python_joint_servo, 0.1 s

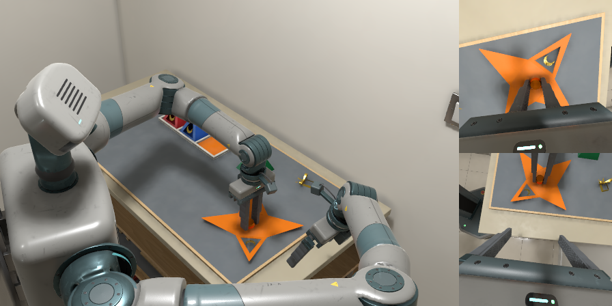R joints 93 26 -105 92 -71 60 -47, 612 -19 101, -11 36 -93, 96 28 0, 128. L joints 75 41 -88 112 -104 87 -3, 542 191 29, -1 0 -100, -96 -27 0, 30. Torso joints 692. Base. Camera 39 -761 1115, 33 72 -61, 91 -40 2
right.servo_j([1.628, 0.451, -1.831, 1.606, -1.241, 1.050, -0.816])
right.gripper.move(0.128)
left.servo_j([1.303, 0.721, -1.540, 1.962, -1.812, 1.515, -0.050])
left.gripper.move(0.030)
torso.move(0.692)
base.move(0.000, 0.000, 0.000)

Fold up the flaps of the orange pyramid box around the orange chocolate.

right.servo_j([1.628, 0.450, -1.831, 1.605, -1.241, 1.050, -0.816])
left.servo_j([1.325, 0.724, -1.527, 1.971, -1.787, 1.534, -0.048])
left.gripper.move(0.027)
